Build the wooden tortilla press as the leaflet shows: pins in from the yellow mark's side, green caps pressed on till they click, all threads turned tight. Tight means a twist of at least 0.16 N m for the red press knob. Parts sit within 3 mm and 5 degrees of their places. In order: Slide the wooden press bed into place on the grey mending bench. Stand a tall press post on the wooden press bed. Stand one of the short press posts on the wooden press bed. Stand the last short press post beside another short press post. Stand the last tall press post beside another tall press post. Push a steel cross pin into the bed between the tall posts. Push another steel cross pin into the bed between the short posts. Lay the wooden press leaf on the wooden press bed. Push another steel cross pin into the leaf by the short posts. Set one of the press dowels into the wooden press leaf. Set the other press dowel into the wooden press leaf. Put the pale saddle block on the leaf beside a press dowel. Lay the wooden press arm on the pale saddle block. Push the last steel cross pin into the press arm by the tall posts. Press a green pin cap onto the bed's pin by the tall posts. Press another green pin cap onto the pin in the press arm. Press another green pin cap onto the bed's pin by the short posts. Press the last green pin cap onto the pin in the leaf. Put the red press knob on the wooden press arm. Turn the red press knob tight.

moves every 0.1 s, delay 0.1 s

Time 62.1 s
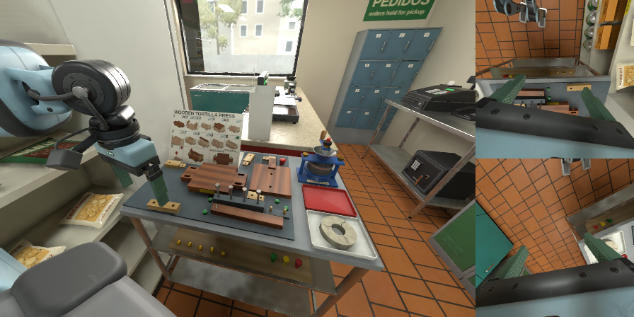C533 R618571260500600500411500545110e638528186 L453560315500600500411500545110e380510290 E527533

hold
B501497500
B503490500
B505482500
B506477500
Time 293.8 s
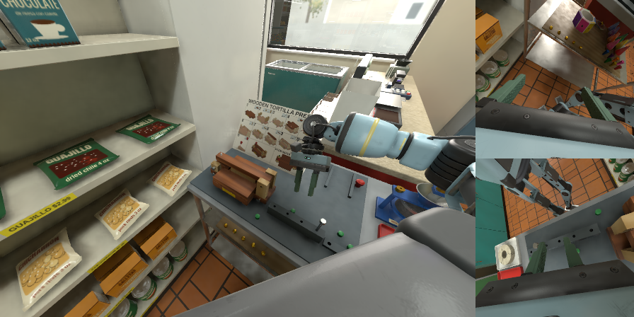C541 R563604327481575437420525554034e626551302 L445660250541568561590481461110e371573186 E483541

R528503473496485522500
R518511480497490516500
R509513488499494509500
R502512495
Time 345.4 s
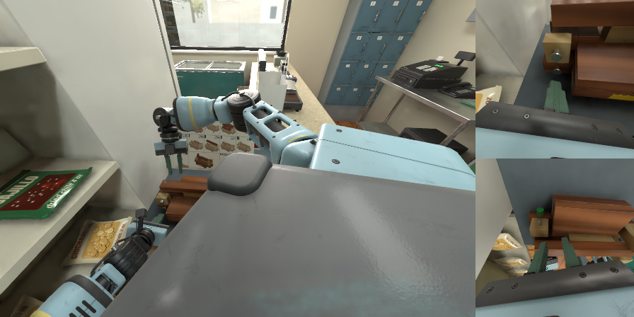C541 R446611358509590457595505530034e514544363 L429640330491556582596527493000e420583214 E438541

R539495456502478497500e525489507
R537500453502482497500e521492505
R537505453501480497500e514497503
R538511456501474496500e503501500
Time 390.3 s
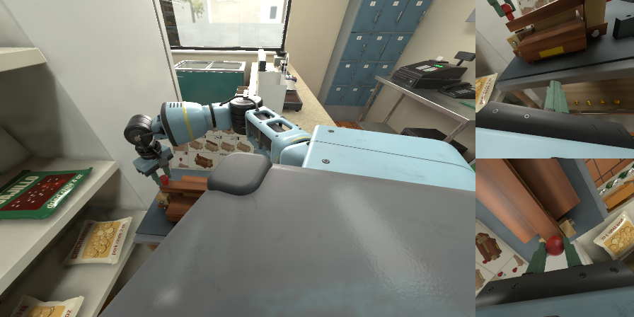C541 R435611350500600500444500417032e512550362 L463641295486538592586551492000e430609181 E438541

R500500500500548500500
R500500500500552500500e500498501
R500500500500554500500
R500500500500555500500
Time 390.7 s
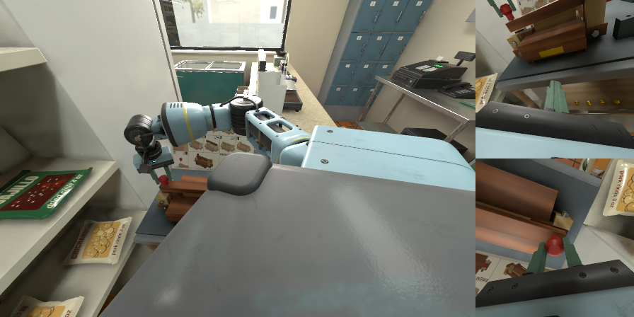C541 R436611350500600500403500475032e512549362 L464641295486538592586551492000e430609181 E438541

R500500500500555500500
R500500500500554500500
R500500500500554500500
R500500500500555500500
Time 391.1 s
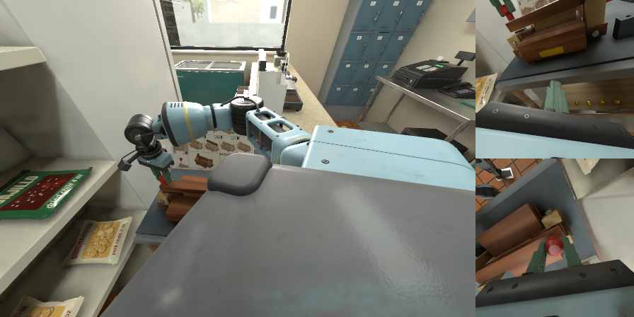C541 R436611350500600500416500554032e512550362 L464641295486538592586551492000e430609181 E438541

R500500500500554500500
R500500500500554500500e499498500
R500500500500555500500
R500500500500555500500
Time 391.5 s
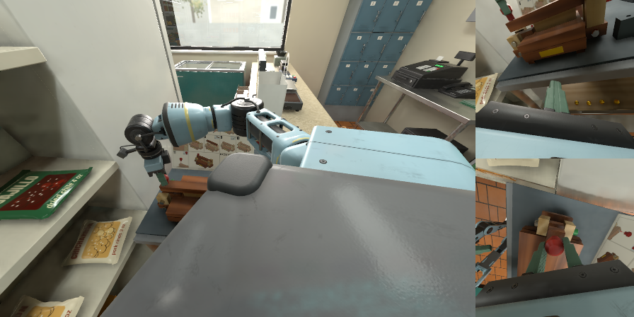C541 R436611350500600500482500598032e512550362 L464641295486538592586551492000e430609181 E438541

R500500500500555500500
R500500500500554500500
R500500500500554500500
R500500500500554500500
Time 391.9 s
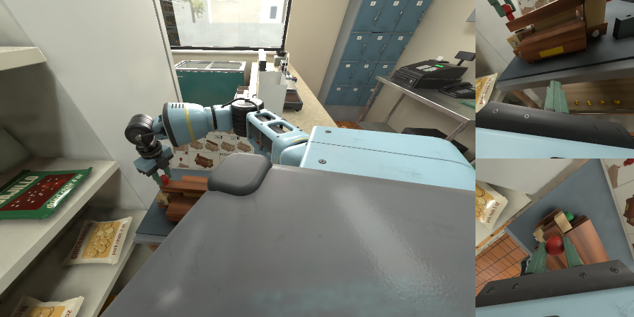C541 R436611350500600500561500579032e512552362 L464641295486538592586551492000e430609181 E438541

R500500500500554500500e499499499
R500500500500555500500
R500500500500555500500
R500501500500554499500
